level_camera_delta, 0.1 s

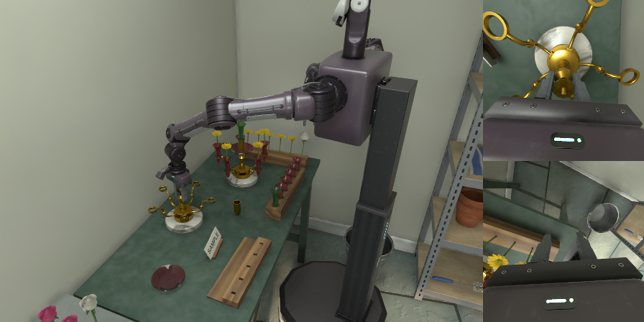R 348 793 1732, 0 100 0, 100 0 8, 44. L -273 850 1170, 0 100 0, -72 0 69, 32. Base. Camera 984, -1 51 86, 100 3 0

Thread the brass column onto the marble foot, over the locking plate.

R500500500 L498500500500550500492 B500500500
